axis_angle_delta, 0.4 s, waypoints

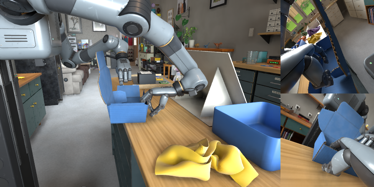R 459 -121 831, -45 8 -89, -80 41 44, 26, tips 16 32 124, 26 77 126, 6 72 126, -12 35 114. L 387 83 898, 0 -8 -100, -2 100 -8, 9, tips 18 -28 106, 26 -63 106, 6 -44 74, -13 -40 65. Base. Camera 250 -754 1096, 25 93 -27, 96 -27 -1

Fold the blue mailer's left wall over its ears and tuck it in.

right position: 0.0 0.0 0.0; rotation: 0.00 -0.79 0.62 0.1; gripper: 2.6; thumb: 0.0 0.0 0.0; index: 0.0 0.0 0.0; middle: 0.0 -0.1 0.1; ring: 0.0 0.1 0.0
left position: -0.2 0.1 -1.6; rotation: 0.93 0.29 0.21 0.7; gripper: 1.5; thumb: -0.1 0.4 0.2; index: 0.0 -0.5 0.3; middle: 0.0 0.0 0.1; ring: 0.0 0.0 0.0
base: 0.0 0.0 0.0
